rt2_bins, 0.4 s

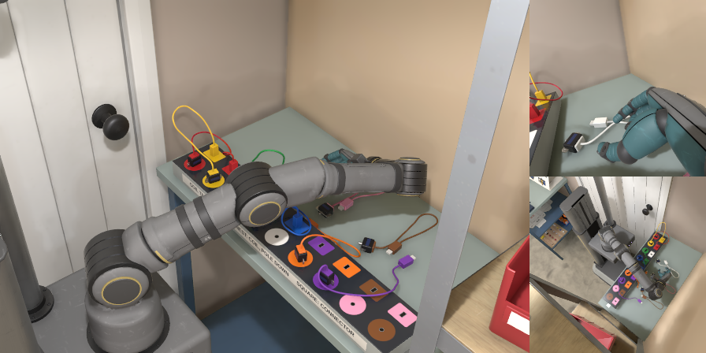R 529 21 903, -63 55 -55, 66 75 0, 20, tips 12 16 104, 13 62 105, 6 36 62. Base. Camera -251 -778 1838, 48 59 -65, 78 -62 1

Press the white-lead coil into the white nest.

0 123 127 127 129 130 130 191 128 128 128 128 128 128 128 128 128 128 128 128
